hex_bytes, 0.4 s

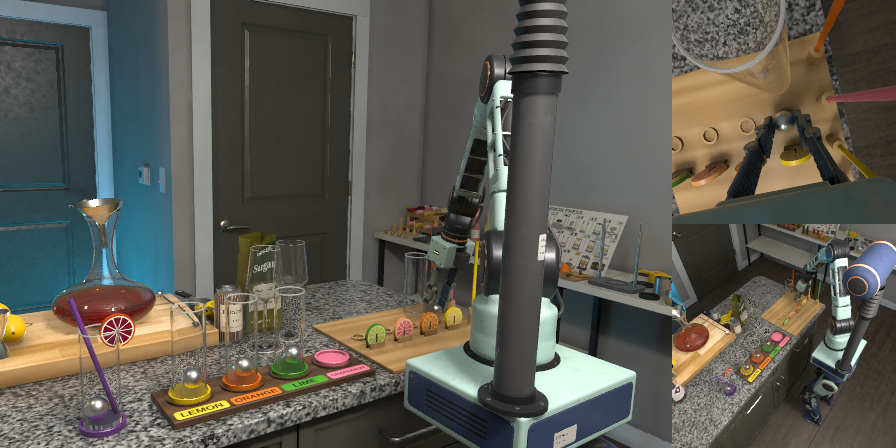R 261 422 1373, -15 97 21, 83 0 56, 34. Base. Camera 1397, 0 16 99, 100 -2 0

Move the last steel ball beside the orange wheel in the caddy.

6566485E97FB6F47FFCA3800800800
